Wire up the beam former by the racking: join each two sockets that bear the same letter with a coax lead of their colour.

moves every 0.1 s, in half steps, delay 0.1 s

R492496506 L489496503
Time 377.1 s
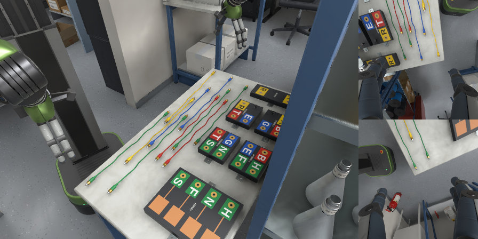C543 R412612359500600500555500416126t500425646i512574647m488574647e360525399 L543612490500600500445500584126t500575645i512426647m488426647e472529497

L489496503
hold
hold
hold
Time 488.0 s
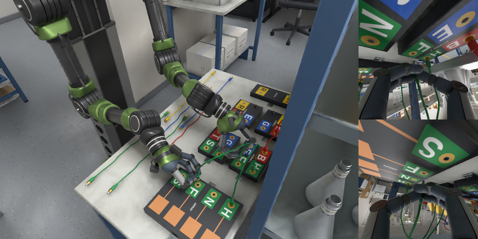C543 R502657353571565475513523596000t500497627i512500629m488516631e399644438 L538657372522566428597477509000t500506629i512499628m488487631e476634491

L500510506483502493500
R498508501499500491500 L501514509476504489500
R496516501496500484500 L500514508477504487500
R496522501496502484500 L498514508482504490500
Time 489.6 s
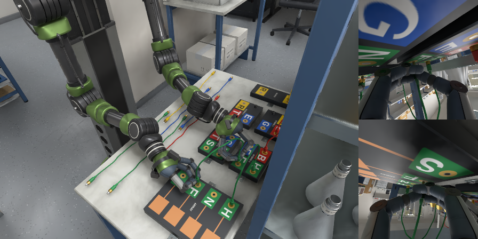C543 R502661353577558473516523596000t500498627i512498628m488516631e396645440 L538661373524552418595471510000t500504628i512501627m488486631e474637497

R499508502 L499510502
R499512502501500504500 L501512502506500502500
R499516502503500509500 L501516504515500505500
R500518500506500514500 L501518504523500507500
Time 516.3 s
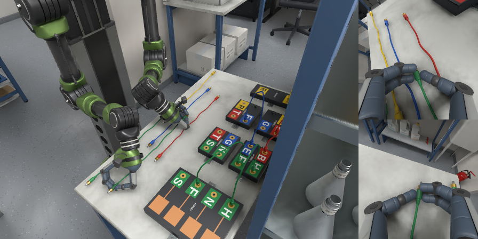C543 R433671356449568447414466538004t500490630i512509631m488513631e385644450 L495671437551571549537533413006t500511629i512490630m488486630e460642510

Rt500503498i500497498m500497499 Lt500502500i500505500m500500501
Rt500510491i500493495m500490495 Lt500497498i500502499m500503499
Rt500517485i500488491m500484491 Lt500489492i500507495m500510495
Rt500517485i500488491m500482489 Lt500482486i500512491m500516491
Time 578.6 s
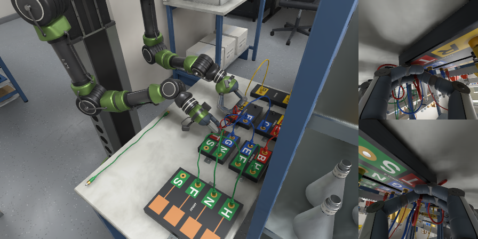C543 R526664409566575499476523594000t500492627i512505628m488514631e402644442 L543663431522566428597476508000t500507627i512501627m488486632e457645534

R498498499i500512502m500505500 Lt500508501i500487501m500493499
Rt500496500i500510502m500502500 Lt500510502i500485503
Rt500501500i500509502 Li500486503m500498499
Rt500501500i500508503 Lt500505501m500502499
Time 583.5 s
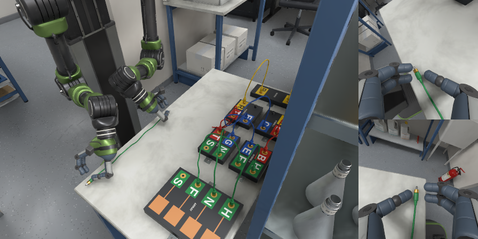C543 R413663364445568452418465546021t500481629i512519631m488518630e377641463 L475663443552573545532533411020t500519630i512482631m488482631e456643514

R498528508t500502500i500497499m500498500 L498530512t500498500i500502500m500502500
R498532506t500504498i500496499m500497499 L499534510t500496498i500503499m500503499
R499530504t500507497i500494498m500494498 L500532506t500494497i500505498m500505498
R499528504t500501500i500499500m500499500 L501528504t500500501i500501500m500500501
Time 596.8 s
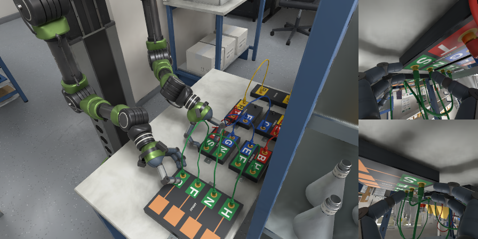C543 R490663362570568476514520597048t500468630i512535629m488531631e388645447 L513663393520572433597475501048t500532629i512465631m488469631e464643512

R467484519i500504504 L482476530
R448470528498506499500i500502503 L471464546
R433454536498512499500i500495500 L462452562
R422440543500524500500i500492498 L454438574
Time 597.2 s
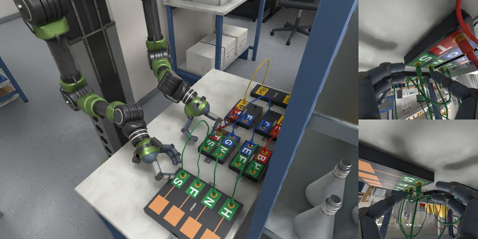C543 R485660365569568475515520597050t500468630i512539633m488531631e385644450 L510660397520572433597475501046t500532629i512469630m488469631e463644516

R414430549500534500500 L448428580
R416420549500542500500 L448420580
R419410546500544500500i500498499 L449414578
R434406536500546500500 L457412564
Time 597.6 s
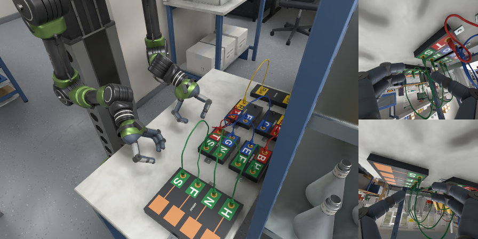C543 R471648372563568463533520592047t500468630i512532631m488531631e375642456 L501648410520572433597474502046t500532629i512469630m488469631e461645525

R454408526500546500500 L466412550
R481418515500540500500 L479422527
R501434502500530500500 L491434510
R511456499500518500500 L498456499
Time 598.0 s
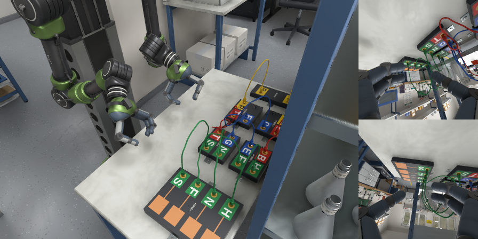C543 R463634376553567448554520582046t500468630i512531630m488531631e375643452 L496634418520572433597475502046t500532629i512469630m488469631e460645528

R509476499
hold
L498496501
hold
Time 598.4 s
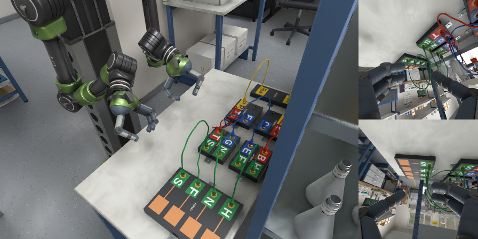C543 R464630375550568445559520578046t500468630i512531630m488531631e381644448 L496630417520572433597475501046t500532629i512469630m488469631e461645524

hold
hold
hold
hold
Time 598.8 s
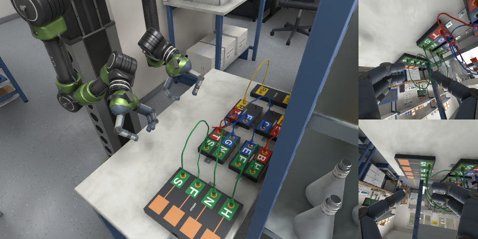C543 R464630375550568445559520578046t500468630i512531630m488531631e382644448 L496630417520572433597475501046t500532629i512469630m488469631e461645524

hold
hold
hold
hold
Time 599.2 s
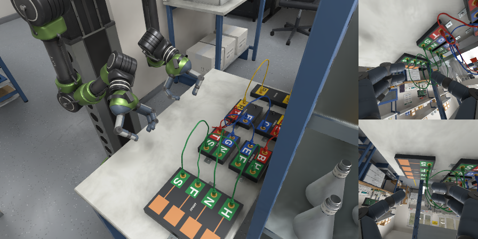C543 R464630375550568445559520578046t500468630i512531630m488531631e382644448 L496630417520572433597475501046t500532629i512469630m488469631e461645524

hold
hold
hold
hold
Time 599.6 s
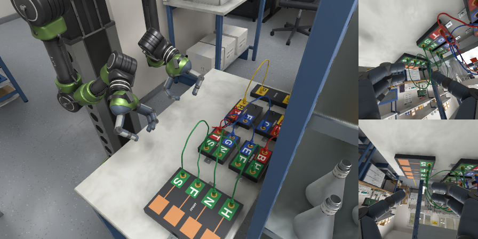C543 R465630375550568446559520578046t500468630i512531630m488531631e382644448 L496630417520572433597475501046t500532629i512469630m488469631e461645524

done
